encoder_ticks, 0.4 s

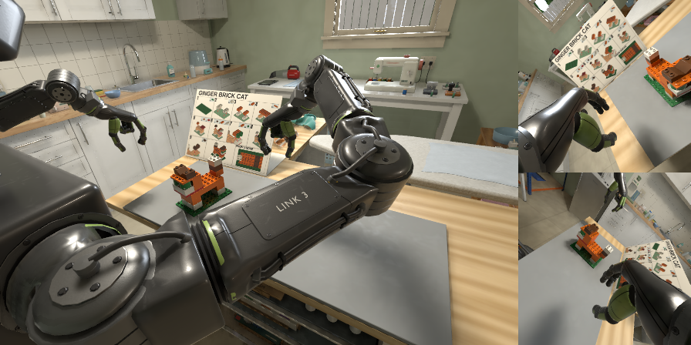R joints 95 33 -77 68 119 -85 -53, 538 -121 196, -1 1 -100, -3 100 1, 46, tips 15 16 124, 24 77 126, 6 77 125, -10 40 66, -22 39 59. L joints 105 84 -81 128 83 -78 38, 400 319 195, 1 0 -100, -99 12 -1, 45, tips 15 -17 124, 23 -77 125, 7 -77 125, -10 -40 66, -22 -39 60. Torso joints 373. Base. Camera 0 -407 490, 72 47 -51, 52 -86 -6
3126,2421,1177,2822,3397,1086,1441,46,15,16,124,24,77,126,6,77,125,-10,40,66,-22,39,59,3237,3008,1128,3506,2989,1164,2483,45,15,-17,124,23,-77,125,7,-77,125,-10,-40,66,-22,-39,60,373,0,0,2048

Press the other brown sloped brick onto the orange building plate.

3126,2421,1177,2823,3397,1086,1441,46,15,15,124,24,77,126,6,78,125,-10,40,65,-21,39,59,3237,3011,1129,3504,2990,1163,2479,45,15,-16,124,23,-77,125,7,-77,125,-10,-40,66,-21,-39,60,373,0,0,2048
